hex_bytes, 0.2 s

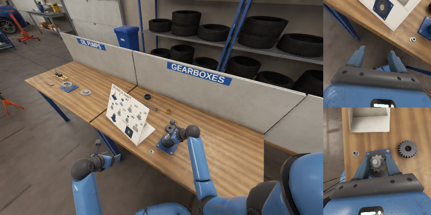R 41 701 414, -54 78 32, 51 0 86, 47. L -280 671 278, 10 82 57, 98 0 -18, 68. Base. Camera 799, 0 71 70, 100 0 0

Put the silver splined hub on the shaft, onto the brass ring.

80A8017F5800800800572800800800800800800481800800800
